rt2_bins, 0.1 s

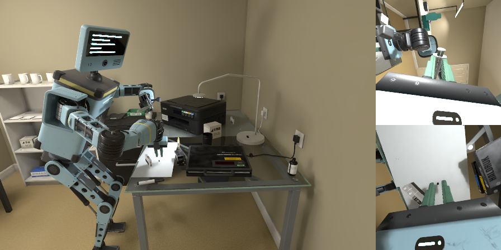R 462 -132 51, 1 26 -97, 100 -7 -1, 18. L 407 -52 324, 20 -98 -1, -33 -8 94, 16. Base. Camera 597 -1217 621, 3 94 -34, 100 -5 -3

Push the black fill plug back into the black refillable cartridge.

0 128 128 128 128 128 128 214 129 130 129 129 133 130 255 128 128 128
